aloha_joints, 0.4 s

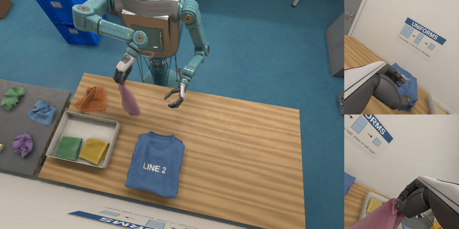R joints 121 2 -101 95 55 -107 112, 539 -16 1174, 41 -21 -89, 79 -40 46, 2, tips 14 42 122, 19 59 125, 4 59 125. L joints 1 23 -3 122 22 -34 83, 523 211 996, 60 -76 -25, -78 -62 0, 36, tips 15 -22 125, 21 -72 126, 4 -73 125. Torso joints 327. Base. Camera 980 336 1982, -36 -8 -93, -20 98 -1
[0.011, 0.398, -0.047, 2.127, 0.385, -0.591, 1.456, 0.37, 0.015, -0.022, 0.125, 0.021, -0.072, 0.126, 0.004, -0.073, 0.125, 2.104, 0.028, -1.771, 1.664, 0.967, -1.868, 1.959, 0.02, 0.014, 0.042, 0.122, 0.019, 0.059, 0.125, 0.004, 0.059, 0.125, 0.327, 0.000, 0.000, 0.000]

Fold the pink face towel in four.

[0.012, 0.399, -0.045, 2.133, 0.385, -0.598, 1.458, 0.38, 0.015, -0.021, 0.125, 0.021, -0.072, 0.126, 0.004, -0.072, 0.126, 2.076, -0.140, -1.729, 1.337, 0.930, -1.932, 1.864, 0.00, 0.019, 0.067, 0.109, 0.020, 0.040, 0.117, 0.005, 0.049, 0.120, 0.325, 0.000, 0.000, 0.000]
